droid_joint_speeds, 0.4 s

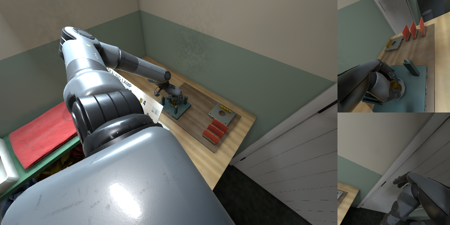R joints 105 45 -60 74 -105 92 -130, 602 1 560, 0 0 -100, 100 0 0, 96, tips 17 -13 122, 29 106 123, 6 107 125, -18 107 121. L joints -21 91 -18 100 123 -21 -54, 393 502 56, 0 0 -100, -89 46 0, 21, tips 17 -28 124, 25 -65 126, 6 -66 125, -13 -40 67. Torso joints 755. Base. Head 59 55. Camera 88 62 699, 30 49 -82, 86 -51 0

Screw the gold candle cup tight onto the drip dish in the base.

[0.00, 0.00, 0.00, 0.00, 0.00, 0.00, 0.00, 0.00, 0.000, 0.000, 0.000, 0.000, 0.000, 0.000, 0.000, 0.000, 0.000, 0.000, 0.000, 0.000, 0.23, -0.31, 0.14, -0.35, 0.04, -0.85, -0.84, 0.97, 0.010, -0.076, -0.037, -0.003, 0.044, -0.018, 0.000, 0.043, -0.020, 0.001, 0.000, -0.008, 0.000, 0.000, 0.000, 0.000, 0.00, 0.00]
